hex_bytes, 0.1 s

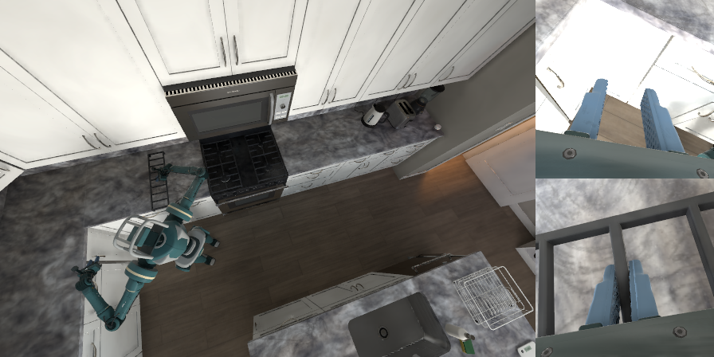R -866 1607 650, -70 68 -21, -29 1 96, 11. L -1121 1539 7, -40 65 65, 85 0 53, 34. Base. Camera 1722, 6 92 39, 100 -6 0

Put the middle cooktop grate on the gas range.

800800800800800800FFF800800800800800800B1070072C7FD
